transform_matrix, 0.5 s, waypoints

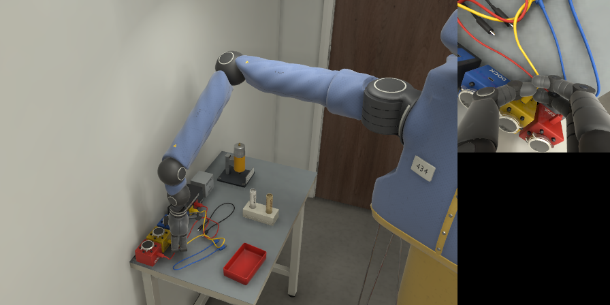R 527 -701 28, -1 -18 -98, 46 87 -16, 0, tips 0 -7 158, 15 6 159, -15 9 160. Base. Camera 1133 431 1243, -50 -67 -54, -79 61 -2
matrix: -0.889 0.459 -0.014 0.527 0.454 0.874 -0.176 -0.701 -0.069 -0.163 -0.984 0.028; gripper: 0.000; thumb: 0.000 -0.007 0.158; index: 0.015 0.006 0.159; middle: -0.015 0.009 0.160
base: 0.000 0.000 0.000

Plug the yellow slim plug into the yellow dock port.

matrix: -0.887 0.461 -0.015 0.530 0.457 0.872 -0.174 -0.709 -0.067 -0.162 -0.985 0.027; thumb: 0.000 -0.005 0.157; index: 0.015 0.004 0.158; middle: -0.015 0.004 0.159
